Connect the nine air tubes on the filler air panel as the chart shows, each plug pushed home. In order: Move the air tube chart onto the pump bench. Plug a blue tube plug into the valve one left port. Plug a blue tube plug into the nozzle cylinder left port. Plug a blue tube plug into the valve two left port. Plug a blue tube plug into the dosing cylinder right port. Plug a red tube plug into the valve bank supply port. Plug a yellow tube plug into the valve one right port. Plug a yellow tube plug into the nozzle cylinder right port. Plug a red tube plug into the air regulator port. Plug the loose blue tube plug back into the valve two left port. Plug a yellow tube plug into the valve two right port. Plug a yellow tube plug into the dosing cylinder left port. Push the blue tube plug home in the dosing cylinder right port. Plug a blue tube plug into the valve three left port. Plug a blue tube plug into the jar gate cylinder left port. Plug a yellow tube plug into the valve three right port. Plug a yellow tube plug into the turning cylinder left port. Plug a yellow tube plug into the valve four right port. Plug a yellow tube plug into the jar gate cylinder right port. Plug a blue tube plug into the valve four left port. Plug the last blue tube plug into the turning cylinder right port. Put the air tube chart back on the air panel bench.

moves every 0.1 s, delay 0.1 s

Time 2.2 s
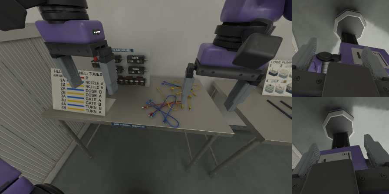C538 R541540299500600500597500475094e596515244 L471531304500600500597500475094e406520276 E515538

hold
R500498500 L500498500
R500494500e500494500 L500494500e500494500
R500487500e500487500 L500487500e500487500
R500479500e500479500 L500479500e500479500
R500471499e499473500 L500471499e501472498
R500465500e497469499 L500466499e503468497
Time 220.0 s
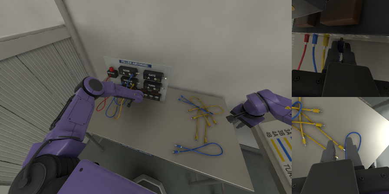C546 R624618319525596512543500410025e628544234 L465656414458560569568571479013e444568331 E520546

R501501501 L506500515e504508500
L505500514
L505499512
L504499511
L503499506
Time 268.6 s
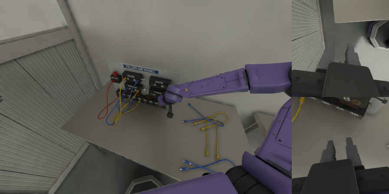C546 R530625355487590543597503524025e596528296 L341578324515596523583500445025e376549243 E489546

R544559479496481496500
R541554481496482496500
R535546484497485497500
R527536487498488497500
R518524491499492498500
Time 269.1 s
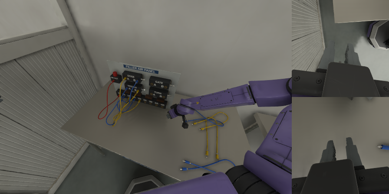C546 R546646348482592534589501546025e606537296 L341578324515596523583500445025e376549243 E489546

R511514495499495499500
hold
R502502499
hold
hold
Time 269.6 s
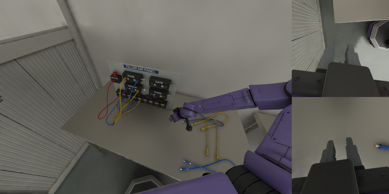C546 R549651346481593532586500551025e608539296 L341578324515596523583500445025e376549243 E489546

B499500500
B491500503
B477500509
B461499515
B449499519
B442499521
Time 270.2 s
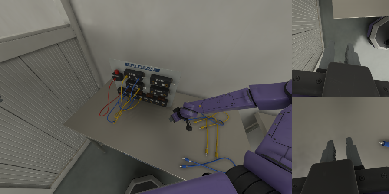C546 R550651345481593531586501551025e608539293 L341579323515596522583499445025e377549241 E489546

R500498497 B441499521
L501500500 B447499520
R500502503 L501501504 B459499516
L500502505 B475500509
hold
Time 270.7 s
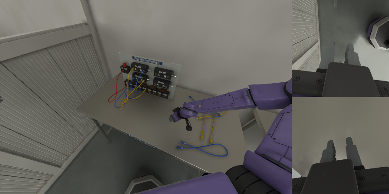C546 R549650347481593532586500551025e607539297 L341578324515596524583500445025e376549245 E489546

hold
hold
hold
hold
hold
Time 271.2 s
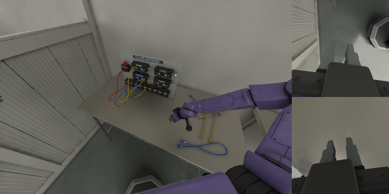C546 R549651346481593532586500551025e608539295 L341578323515596523583500445025e376549242 E489546

hold
hold
hold
hold
hold
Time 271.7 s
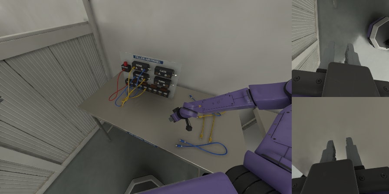C546 R549651346481593532586500551025e608539295 L341578324515596523583500445025e376549243 E489546

hold
hold
hold
R502505495501496500500
R503510488501491501500
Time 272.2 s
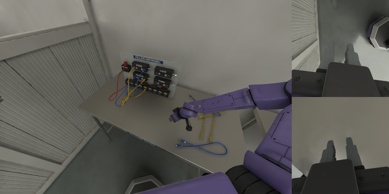C546 R549651347481593532586500551025e608539296 L341578324515596523583500445025e376549243 E489546

R506517478502484502500
R508522469503477503500
R510525459504471503500
R511523451505466504500
R512511447504463505500
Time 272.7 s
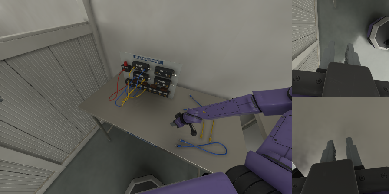C546 R552657339473591530574500567025e612542293 L341578324515596523583500445025e376549243 E489546

R513497447504462506500
R514481448503462506500
R514474449502464506500
R513488454501468505500e475469497
R511508461500474505500e492497506
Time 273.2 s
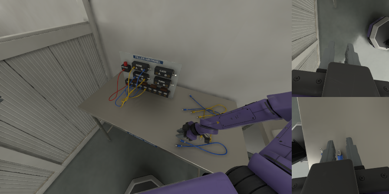C546 R556656320454587517534499594025e609532288 L341578324515596523583500445025e376549243 E489546

R509523472500481504500
R507526483500487503500
R504519491
hold
hold
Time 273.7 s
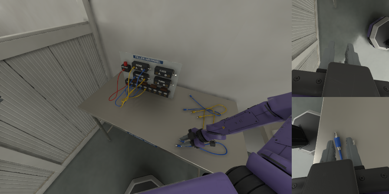C546 R559661309447585505509500600025e609534290 L341578324515596523583500445025e376549243 E489546

hold
hold
hold
R499504499500499503500
R497507497500498505500
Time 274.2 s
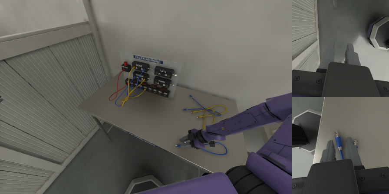C546 R560662308447585504508500600025e610535290 L341578324515596523583500445025e376549243 E489546

R496511496500497507500
R496514497500497507500e518525499
R498516497500498506500
R499516499
R500512499
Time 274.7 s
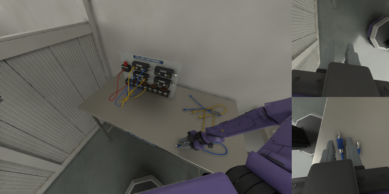C546 R558665307441581503505500600025e614542291 L341578324515596523583500445025e376549243 E489546

hold
R500503500
hold
hold
hold
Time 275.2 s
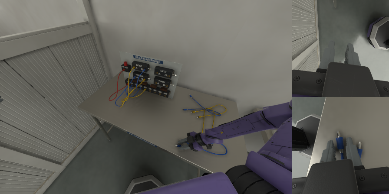C546 R558669307440580502505500600025e617546291 L341578324515596523583500445025e376549243 E489546

R500500500500500500475
hold
hold
hold
R500498500
R501491500
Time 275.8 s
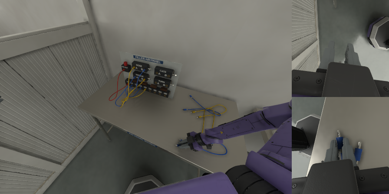C546 R558669307440580502505500600013e617546291 L341578324515596523583500445025e376549243 E489546

R503480501
R508466505498501501500
R514455510496502501500
R524451517493504502500
R533451523491506503500
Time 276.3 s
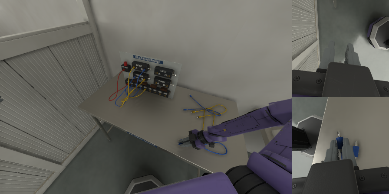C546 R560661308439579502505502600013e613538289 L341578324515596523583500445025e376549243 E489546

R541454528489508505500
R545456531488508505500
R546458531488508506500e484486500
R546458532488508506500
R546459532488509506500
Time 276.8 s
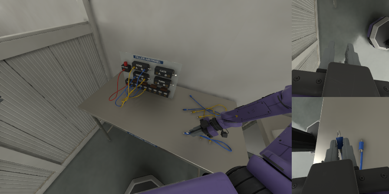C546 R574643318435576498514515598013e603525286 L341578324515596523583500445025e376549243 E489546

R546459532488509506500
R546459532488509506500
R547459532488509507500
R547459532488509507500
R546459533488510507500
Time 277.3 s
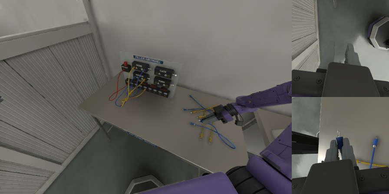C546 R591628330429571494523531592013e603525286 L341578324515596523583500445025e376549243 E489546

R544459534488511507500e518521505
R538460536489514507500e516521506
R517469539491519505500
R492479540493525502500
R466492537495528498500
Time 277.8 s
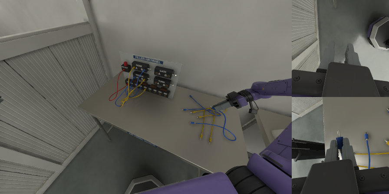C546 R606613343423564496534546582013e609532287 L341578324515596523583500445025e376549243 E489546

R450501533496529496500
R441508529497529494500e459468501
R439511526497529493500e455469502
R439513525497528493500e452472502
R439514524496528493500
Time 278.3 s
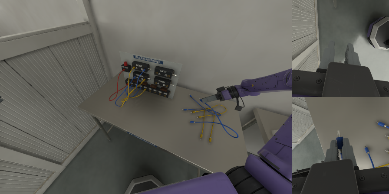C546 R589613356428567519562548562013e598523288 L341578324515596523583500445025e376549243 E489546

R439514524496528493500
R438514523495528494500
R439513522495529494500e452487504
R439513522494529495500e450490506
R439514521494529495500e447494508
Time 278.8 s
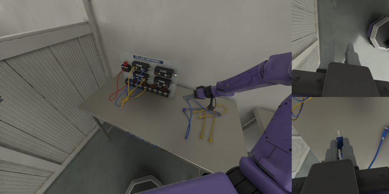C546 R566617366445574539583545533013e581515289 L341578324515596523583500445025e376549243 E489546

R439514522494528496500e446499509
R439517524494527497500
R439519527495526497500
R440524533497525498500
R441527539500523499500e451529526
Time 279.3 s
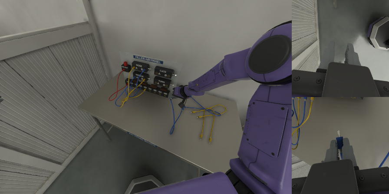C546 R544623375465580549591541498013e561515293 L341578324515596523583500445025e376549243 E489546

R443532545502521500500e455537530
R443535547503519500500e466544534
R444536550503518500500e488551541
R446536552504517500500e496558542
R455537556503515500500e499568542
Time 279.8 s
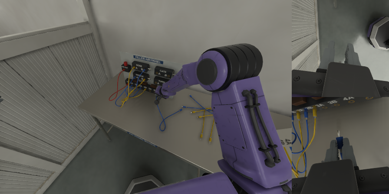C546 R523634390481580557588540474013e547528304 L341578324515596523583500445025e377549243 E489546

R465539559503513500500e497577538
R479540558502509500500
R491540554
R500535544
R504528533
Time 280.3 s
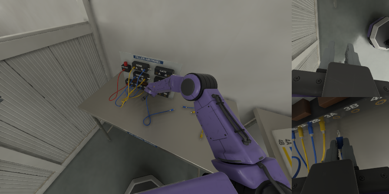C546 R509649411490578562583540462013e548556318 L341578324515596523583500445025e377549243 E489546

R505518520
R504510511
R502504505
hold
hold
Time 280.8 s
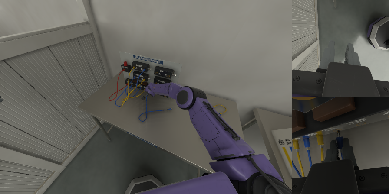C546 R510656420491578562583541461013e548571321 L341578324515596523583500445025e376549243 E489546

hold
hold
hold
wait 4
R499499498
R497499497
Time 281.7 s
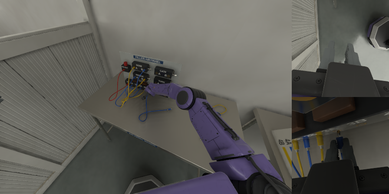C546 R510656420491578562583541461013e548572321 L341578324515596523583500445025e376549243 E489546

R498499499
R500499502
R502500506
R504500509
R505500511
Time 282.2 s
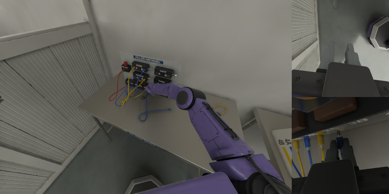C546 R509656420491578562583541461013e548572321 L341578324515596523583500445025e376549243 E489546

R507500512
R507500513
R508500514
R508500513
R508500513
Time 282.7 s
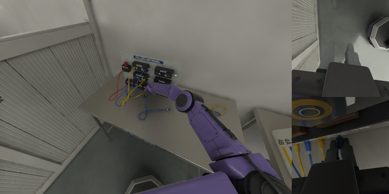C546 R510656423490579561583540461013e549577322 L341578324515596523583500445025e377549244 E489546

R507500512
R506500509
R503500504
R501500499
R500500498
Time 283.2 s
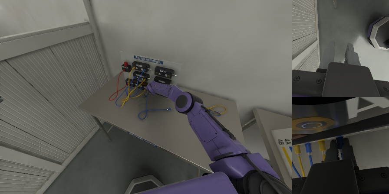C546 R511656424490579561583541461013e549579322 L341578324515596523583500445025e377549244 E489546

hold
hold
hold
hold
hold
R501500499500500500512
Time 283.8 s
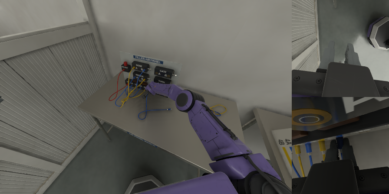C546 R511656423490577562583541462013e549576321 L341578324515596523583500445025e376549243 E489546

hold
hold
hold
R500496496
R500489488
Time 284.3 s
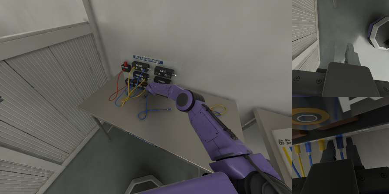C546 R511656423490577562583541462025e549576321 L341578324515596523583500445025e376549243 E489546

R499479478
R498471466e499435492
R504469457498504498500e491430486
R516473451497512495500
R532481453495521492500
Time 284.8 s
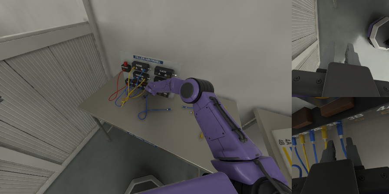C546 R510648413491578562583541461025e549559320 L341578324515596523583500445025e376549243 E489546

R546491459493530490500
R555499465491535489500
R558504467489538489500
R558505468488538489500
R556506466487538490500e498505501
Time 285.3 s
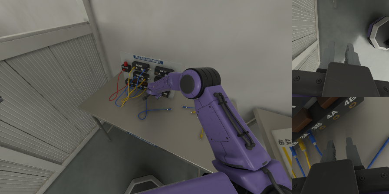C546 R527645399523582552565527429025e544545314 L341578324515596523583500445025e376549243 E489546

R554508466486538492500e501510504
R552513465486538493500
R547522468487534495500
R540533473488529496500
R530539479491522498500
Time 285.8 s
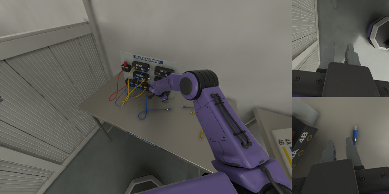C546 R547650387549585521527508404025e545548316 L341578324515596523583500445025e377549243 E489546

R521536486493516498500
R512527491496510499500
R506516495
hold
hold
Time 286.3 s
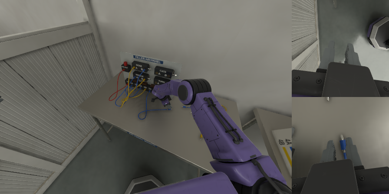C546 R554661382553585505510500400025e547559319 L341578324515596523583500445025e376549243 E489546

hold
hold
R499505499
R497510498500499499500
R496515497
R496517498500499498500
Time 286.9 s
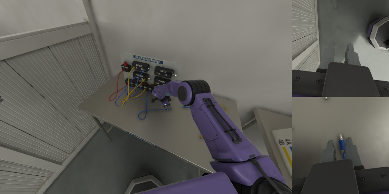C546 R554663382553585505510500400025e546561319 L341578324515596523583500445025e376549243 E489546

R498517499
R499516499
R500511500
R500507499
hold
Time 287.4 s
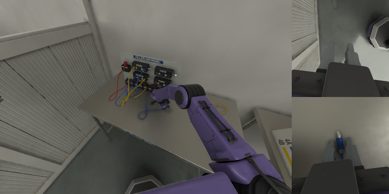C546 R553668381554584505510500401025e545566320 L341578324515596523583500445025e376549243 E489546

hold
hold
R500500500500500500475
hold
hold
hold
